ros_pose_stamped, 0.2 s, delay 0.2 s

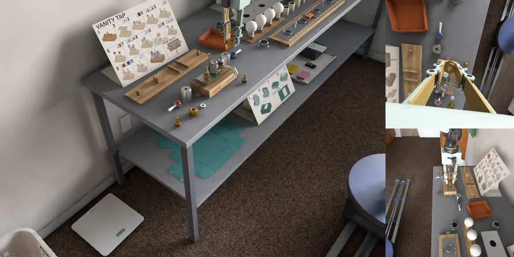R 834 329 982, 1 1 -100, -100 0 -1, 36. Base. Camera -37 1519 1842, 50 -52 -69, -75 -66 -5
pose: {position: {x: 0.8341, y: 0.3285, z: 0.9818}, orientation: {x: -0.707, y: 0.708, z: 0.000, w: 0.005}}
gripper: {position: 0.0359}
base: {forward: 0.0000, left: 0.0000, turn_left: 0.000}

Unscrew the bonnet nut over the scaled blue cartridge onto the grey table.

pose: {position: {x: 0.8171, y: 0.2395, z: 0.9559}, orientation: {x: -0.706, y: 0.708, z: 0.000, w: -0.001}}
gripper: {position: 0.0265}
base: {forward: 0.0000, left: 0.0001, turn_left: 0.001}
